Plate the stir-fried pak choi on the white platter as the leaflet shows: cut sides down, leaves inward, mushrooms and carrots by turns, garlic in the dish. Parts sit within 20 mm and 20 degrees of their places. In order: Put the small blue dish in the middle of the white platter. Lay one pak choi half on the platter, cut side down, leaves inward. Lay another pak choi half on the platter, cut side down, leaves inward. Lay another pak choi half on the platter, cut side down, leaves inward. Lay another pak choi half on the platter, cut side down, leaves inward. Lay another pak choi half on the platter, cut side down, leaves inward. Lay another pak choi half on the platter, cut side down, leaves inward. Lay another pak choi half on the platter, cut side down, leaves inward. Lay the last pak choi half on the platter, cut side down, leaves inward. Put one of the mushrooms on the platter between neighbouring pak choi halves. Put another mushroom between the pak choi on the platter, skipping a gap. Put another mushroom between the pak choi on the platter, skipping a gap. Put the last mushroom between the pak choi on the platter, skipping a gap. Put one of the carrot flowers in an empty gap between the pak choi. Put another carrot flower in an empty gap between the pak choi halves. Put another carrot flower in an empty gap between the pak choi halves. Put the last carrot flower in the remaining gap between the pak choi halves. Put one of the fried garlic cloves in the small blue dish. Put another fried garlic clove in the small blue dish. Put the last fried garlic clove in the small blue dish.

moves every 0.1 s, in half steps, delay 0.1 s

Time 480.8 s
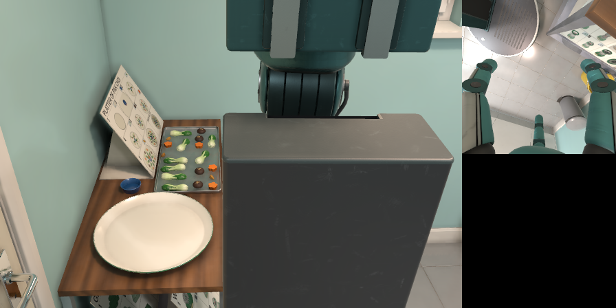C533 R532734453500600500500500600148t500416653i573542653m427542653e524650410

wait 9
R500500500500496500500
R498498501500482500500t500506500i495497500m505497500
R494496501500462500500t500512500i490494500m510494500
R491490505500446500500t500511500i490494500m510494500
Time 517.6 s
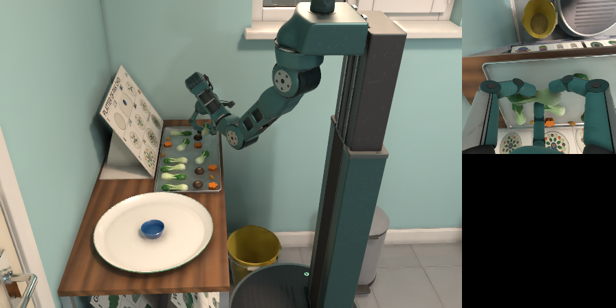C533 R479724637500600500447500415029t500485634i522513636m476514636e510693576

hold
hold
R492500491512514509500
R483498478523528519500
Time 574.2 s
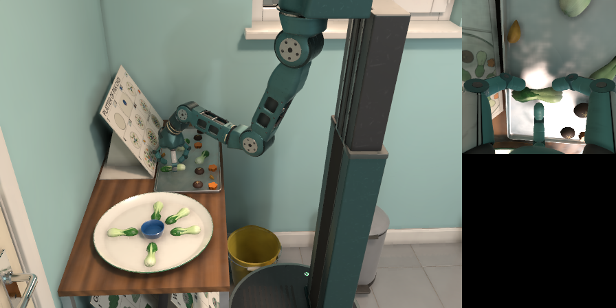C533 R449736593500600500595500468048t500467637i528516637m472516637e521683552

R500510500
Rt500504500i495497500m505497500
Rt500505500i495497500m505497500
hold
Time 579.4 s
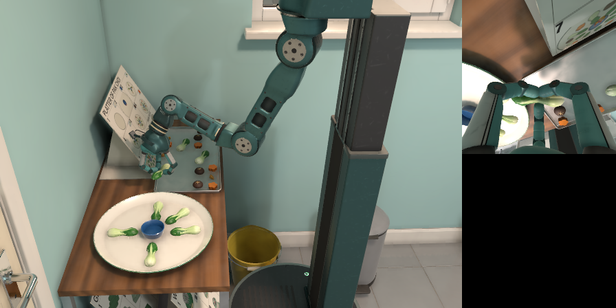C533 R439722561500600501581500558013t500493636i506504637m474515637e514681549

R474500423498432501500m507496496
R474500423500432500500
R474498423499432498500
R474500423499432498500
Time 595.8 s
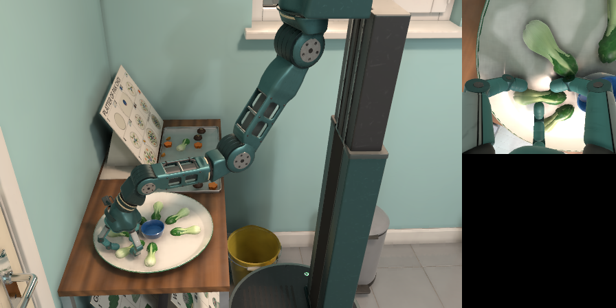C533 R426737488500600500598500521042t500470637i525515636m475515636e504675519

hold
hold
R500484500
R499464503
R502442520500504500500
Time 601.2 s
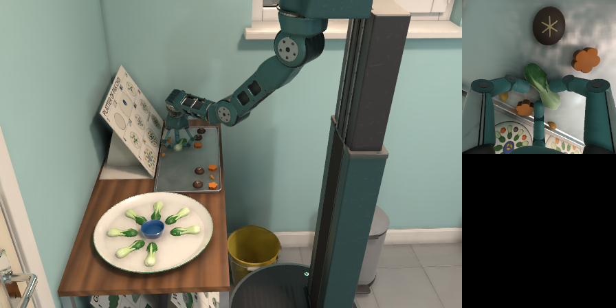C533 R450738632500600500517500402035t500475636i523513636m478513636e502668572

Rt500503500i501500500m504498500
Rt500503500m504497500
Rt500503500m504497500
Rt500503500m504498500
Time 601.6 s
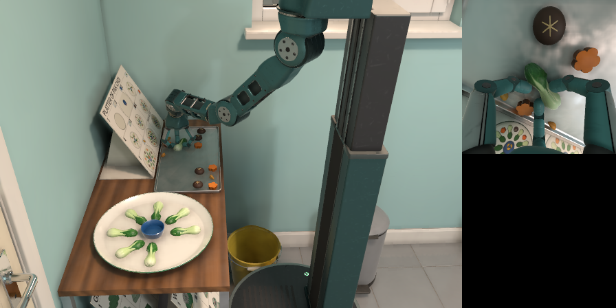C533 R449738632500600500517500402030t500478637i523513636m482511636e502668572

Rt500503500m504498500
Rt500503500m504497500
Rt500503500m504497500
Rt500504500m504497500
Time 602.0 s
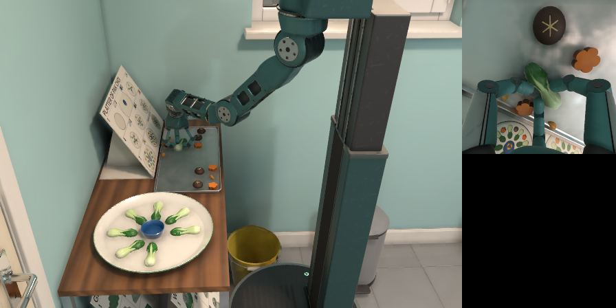C533 R449738632500600500517500402025t500482637i524514636m485509637e502668572

Rm505497500
Rt500504500
Rt500504500m505497500
Rt500504500m505497500
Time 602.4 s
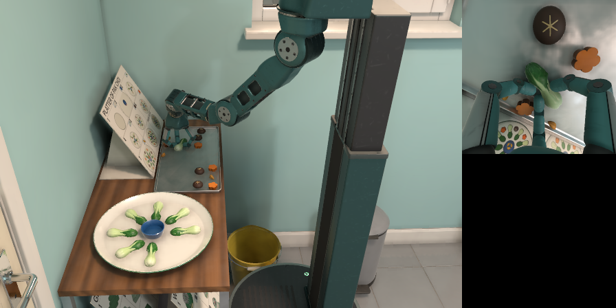C533 R449738632500600500517500402021t500486637i525514637m488507637e502668572

Rt500504500i499500500
Rt500504500m505497499
Rt500504500m505497499
Rt500505500m505497499
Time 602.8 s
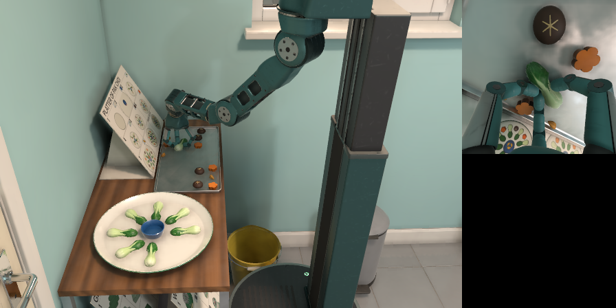C533 R449738631500600500517500402016t500491637i526515637m491505637e502668572

Rt500500499i498499499m502499498
Rt500501497i495497497m504498496
Rt500502497i493496497m506497495
R504502500
R504494500
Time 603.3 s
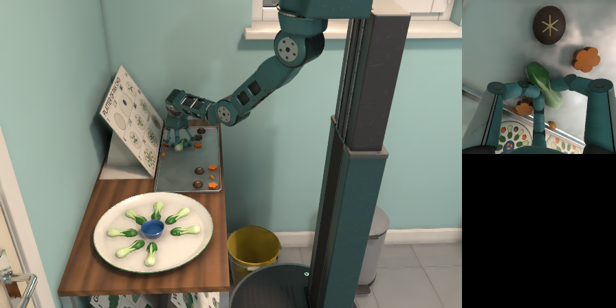C533 R449738632500600500517500402014t500493635i526515636m492504636e502668572

R502478499
R500458500
R500442500
R500432500
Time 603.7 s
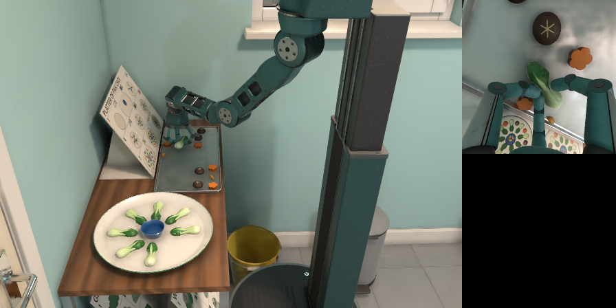C533 R450733631500600500517500401013t500493635i526515637m493504636e503669572

R500444500
R500472500
R500494500
Rt500499500i496498498m503498498
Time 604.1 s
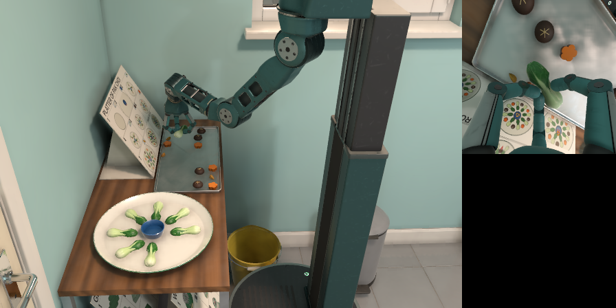C533 R450723631500600500517500402013t500493635i526515637m493504636e504669572

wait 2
Rt500501500
Rt500502499i494497497m505497497
R501500486t500503498i493496496m505497496
R503500457500496500500t500501500i496498498m503498498
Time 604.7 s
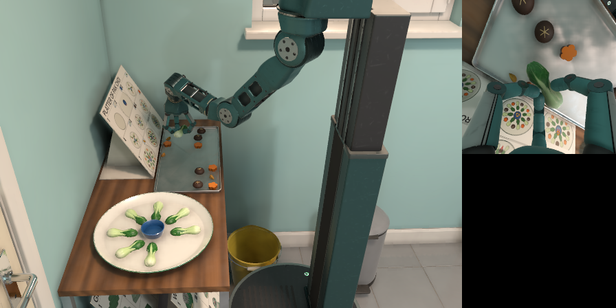C533 R450723631500600500517500402014t500492636i526515637m492504637e503669572

R505500424500492500500
R505500400500488500500
R506500389500484500500t500500499
R506500386499484498500
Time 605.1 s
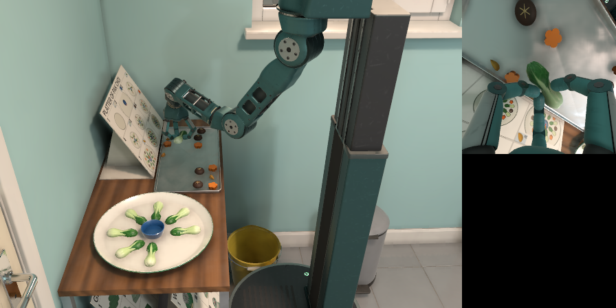C533 R451722617500600501523501403014t500493636i526515637m492504637e508676562

R506502386497482499500
R505502387497480499500
R506500386497478499500t500501499m504498497
R506500386500478500500t500503499i493496497m506497496
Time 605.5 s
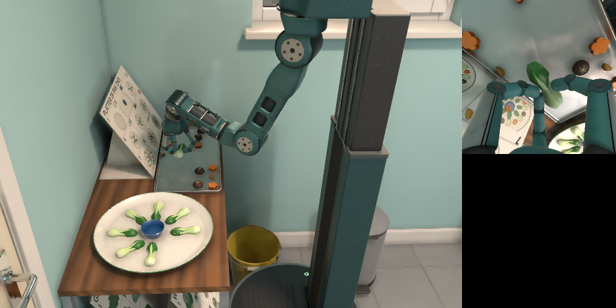C533 R452722592500600501536501407014t500492635i526515637m492504637e517682550

R506502386500476500500
R505502384497474499500t500501500i496498498m503498498
R506500386497472499500
R505500387497472499500
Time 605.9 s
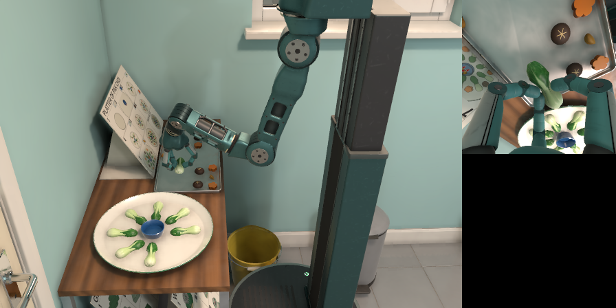C533 R454723567500600501552501414013t500493635i526515637m493504637e525686541

R505500387497470499500
R505500387497468499500
R506500386497468499500
R506502386499468498500
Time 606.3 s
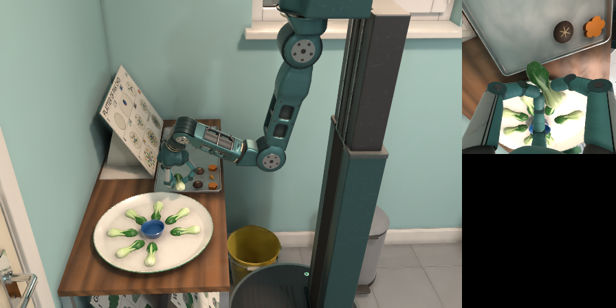C533 R456722543500600501570501428014t500493636i526515637m492504637e530687536

R505502384500468500500
R504500385498468501500
R504500385497468499500
R504500385497470499500
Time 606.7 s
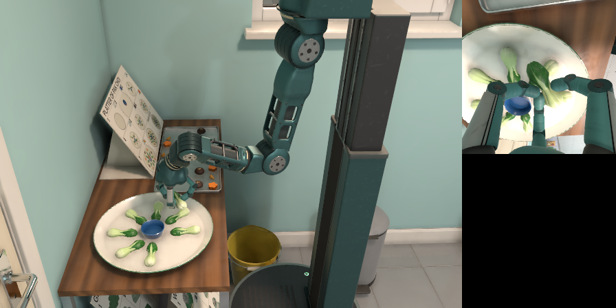C533 R457722518500600501585501447014t500493636i526515637m492504637e530687532

R505506387497472499500
R504516390497472499500
R505532407497478499500
R502552443498488501500
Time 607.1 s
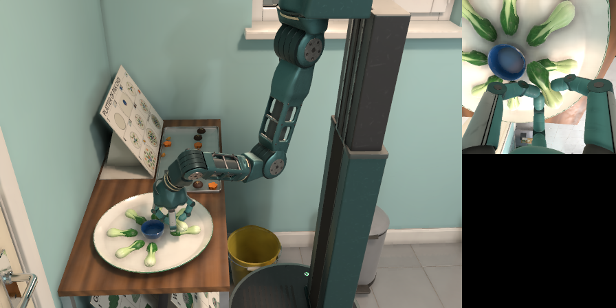C533 R459724494500600501594500467014t500493636i526515637m492504637e527685524

R501556477498494501500
R501544495
R500528500
R498516501
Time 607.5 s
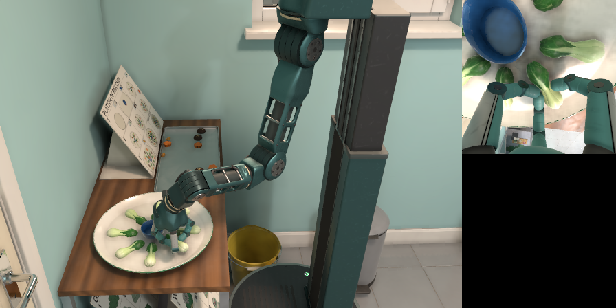C533 R459735486500600501596500473014t500493636i526515637m492504637e527685523

R498508501t500499500m501499498
Rt500491501i498499498m494503499
Rt500483502i500500499m486508500
Rt500483501m483510500
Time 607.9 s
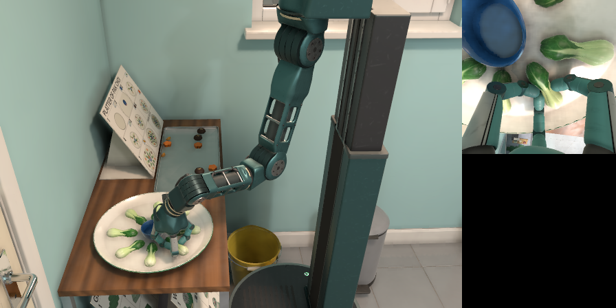C533 R459737486500600500596500473016t500491636i525515637m492505636e527685523

Rt500485500m486508500
Rt500492499
Rm497502500
hold
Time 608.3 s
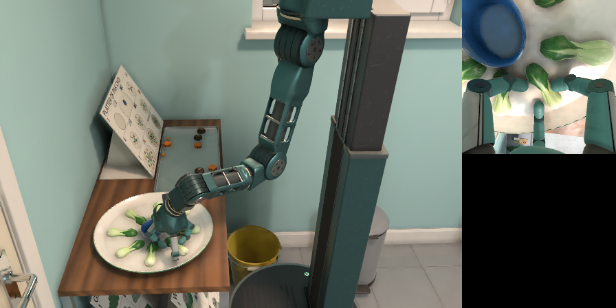C533 R459737486500600500596500473041t500471637i525515636m475514636e527685523

hold
hold
R500482500
R502462503
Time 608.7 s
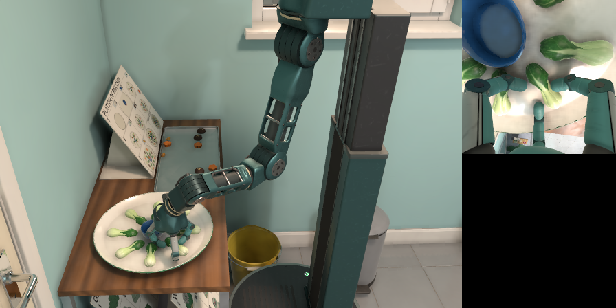C533 R459737486500600500596500473043t500470636i525515636m474515636e527685523

R502442520500506500500
R506434543500516500500i498499500m502499500
R510450575499526498500t500502500i497498500m503498500
R516476601501536497500t500503500
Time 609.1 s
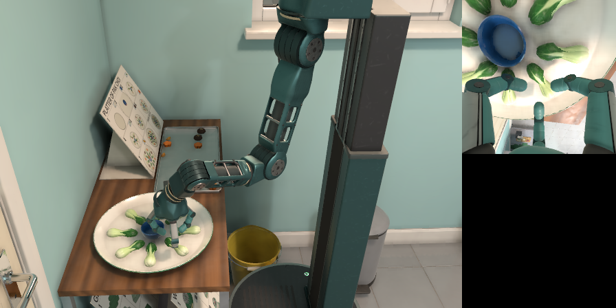C533 R460726490499600500595501467043t500470636i525515636m474515636e527685524

R518494612502542499500i499500500m501499500
R516500613502544499500t500504499i497498498m503498498
R516500613502546499500t500499500i499500500m501500500
R516500613502550499500t500502499i496498499m504498499
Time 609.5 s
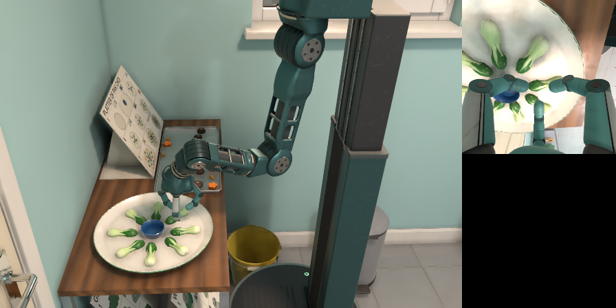C533 R463722513500600499581500441036t500473636i523513636m477513636e533687531

R516500613503552501500t500500501i501500501m499500501
R516502613503552501500t500502500i498499500m502499500
R516500613502552499500t500500501i502501501m498501501
R516500613502552499500
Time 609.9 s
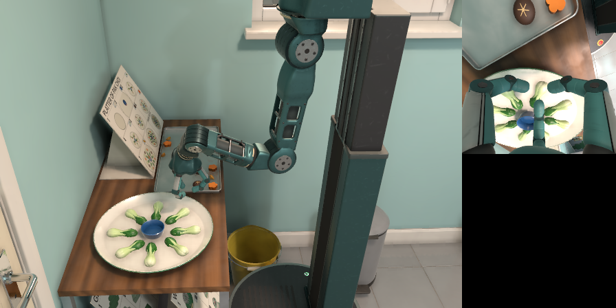C533 R466722538500600499554500416033t500474636i521512636m479512636e537688536

R515502611502552499500
R516504613502552499500
R516504613502552499500
R515506611503550501500
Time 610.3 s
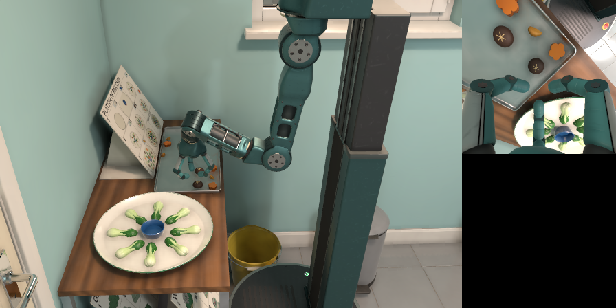C533 R470723562500600499518499402035t500474637i522513636m478513636e535687538

R513508596504542500500
R510508577503534498500
R505506545502520499500
hold
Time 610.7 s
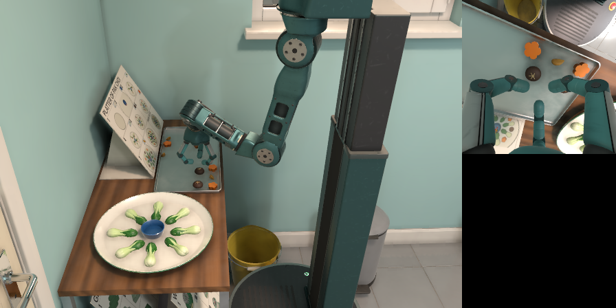C533 R473724582500600499486499401035t500474637i522513636m478513636e529686543

hold
hold
hold
Rt500497500i502501500m498501500
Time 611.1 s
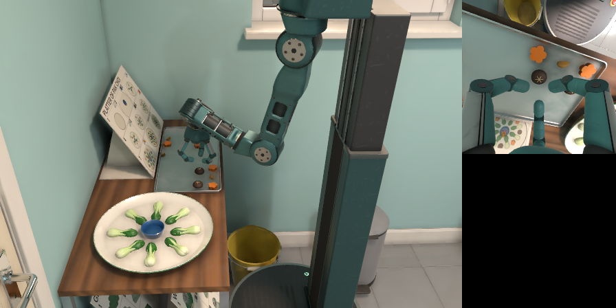C533 R473724584500600500483500401035t500474637i522513636m478513636e528686544

Ri503502500m497502500
Rm498501500
hold
hold
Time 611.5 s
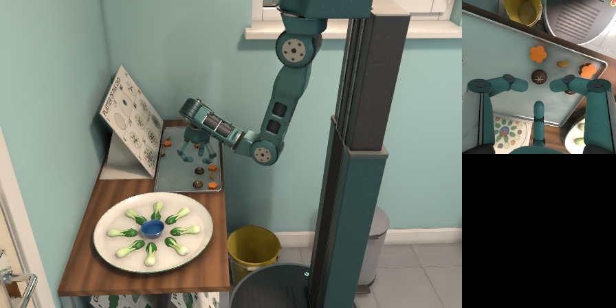C533 R473725584500600500483500401040t500471637i525514636m475514636e528686544

hold
R500530500500518500500
R500558500500532500500
R500560500500526500500
R500544500
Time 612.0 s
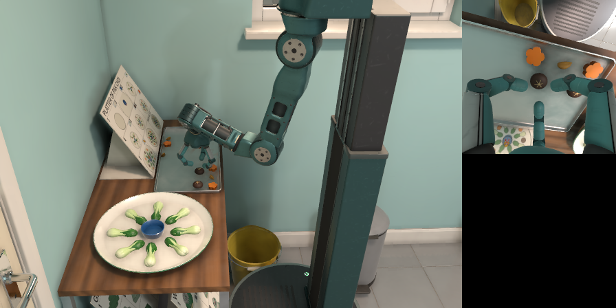C533 R473731584500600500471500404041t500471637i525515636m475514636e528686544

R500528500
R502516499t500504500i498499500m502499500
Rt500506500i496498500m504498500
R500502500t500506500
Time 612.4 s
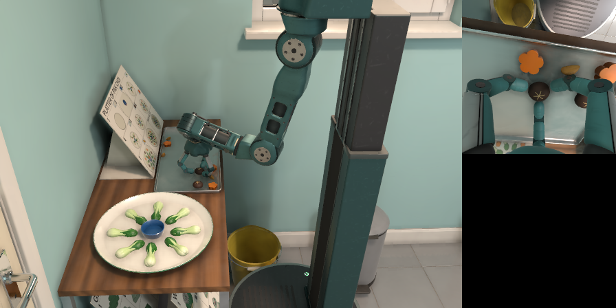C533 R473738584500600500467500406040t500472637i525514636m476514636e528686544

Ri496498500m504498500
Rt500498500i499499500m501499500
Rt500499499i498499499m502499499
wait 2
R500500500
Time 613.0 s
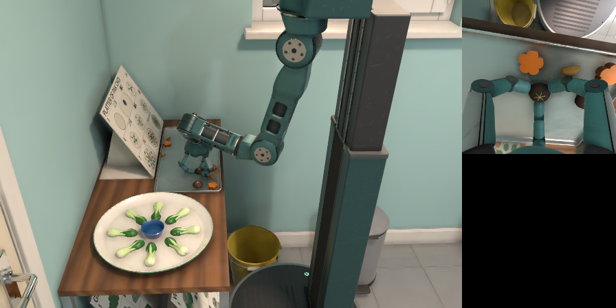C533 R473738584500600500467500406032t500476636i522512636m479512636e528686544

R500494500
R500484500
R500466500
R500450500
R500438500
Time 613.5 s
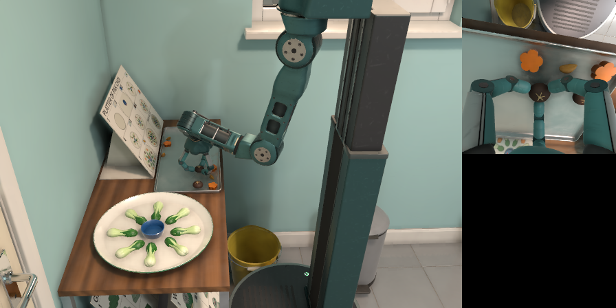C533 R473734584500600500467500406032t500476636i522512636m479512636e528686544

R500436500
R500460500
R500486500
hold
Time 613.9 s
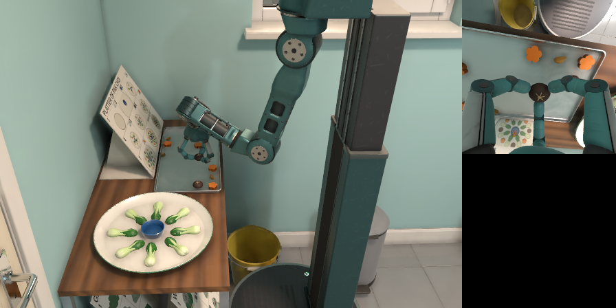C533 R473723584500600500467500406032t500476636i522512636m479512636e526686545

hold
R497500474508494509500
R492500445514488520500
R490502418513482527500
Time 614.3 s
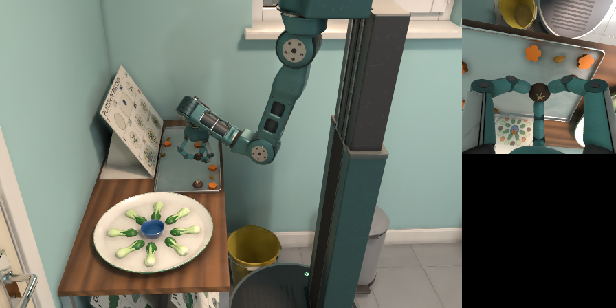C533 R472722582497600502469501405032t500476636i522512636m479512636e528686543

R489500403511478528500
R487500397507474524500
R483502397502472520500
R482502400500472516500
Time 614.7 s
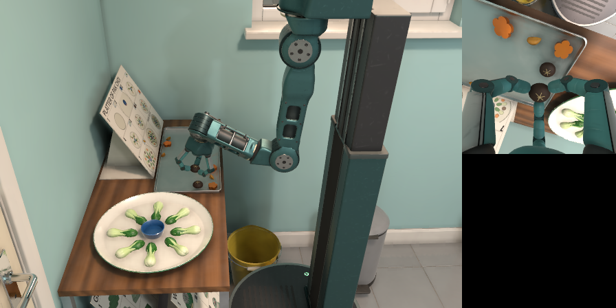C533 R470722563478597509483505402032t500476636i522512636m479512636e542688537

R484502399497472515500
R483502397494472510500
R483500397494472506500
R480500396494472501500
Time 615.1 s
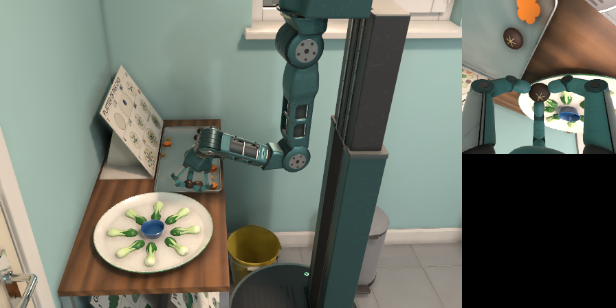C533 R466722541466594502504504400032t500476636i522512636m479512636e547688538

R482502395495472499500
R481500398496474493500
R481500398497476490500
R480500396499480487500
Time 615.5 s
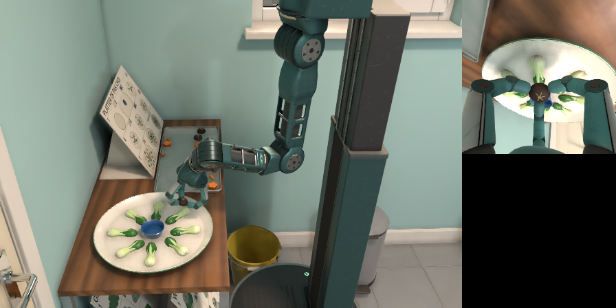C533 R462722518467594493523501403032t500476636i522512636m479512636e541688535

R480500396502482483500
R480500396504482479500
R479502399506484478500
R480514403509486476500
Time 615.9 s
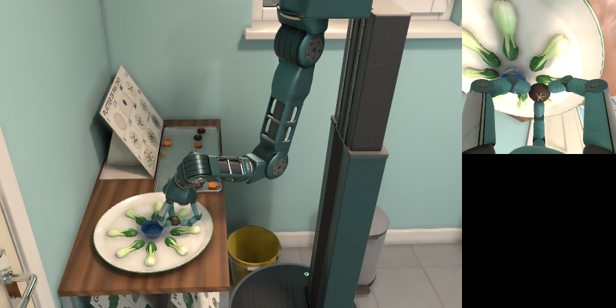C533 R459723496480598492537499407032t500476636i522512636m479512636e526685523

R482530411513490474500
R490544441511494480500
R496552472506498487500
R501546493
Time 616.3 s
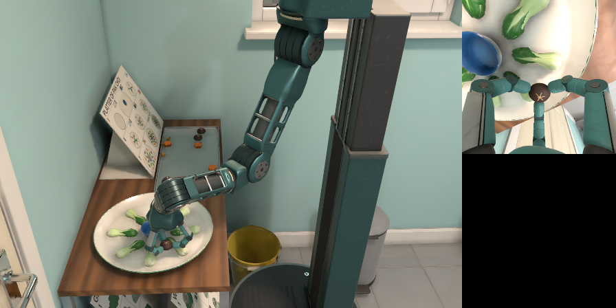C533 R456729478498600500544501410032t500476636i522512636m479512636e513676507

R501532502
R499518503
R499512503
Rt500499501i500500499m500500499
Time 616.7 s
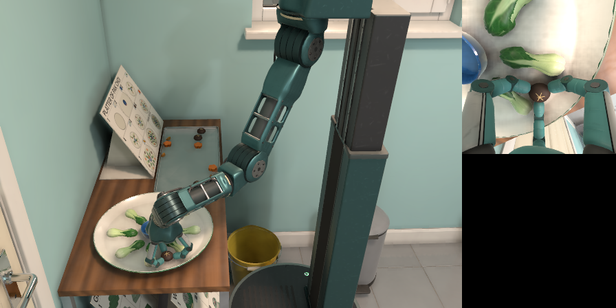C533 R456736477500600500544500410032t500476636i522512636m479512636e511675506

Rt500497501i502501500m498501500
Rt500496501i503502501m497502501
Rm497502501
hold
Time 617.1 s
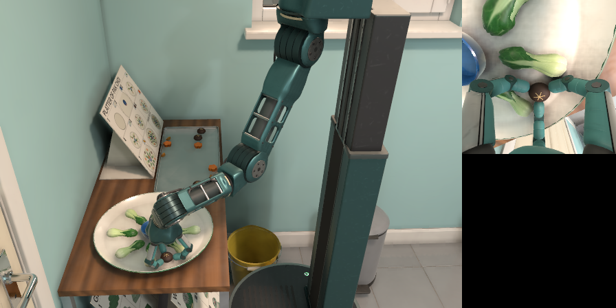C533 R456737477500600500544500410036t500473637i523513636m478513636e511675506

hold
hold
R500484500
R501466502
R502446512497500506500
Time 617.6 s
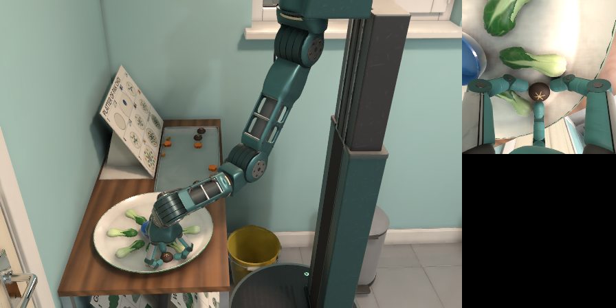C533 R456736477500600500544500410040t500472637i524514637m476514637e511675506

R507436528492502514500t500499500
R516450560489504520500
R522470587488508523500
R523488602490512522500
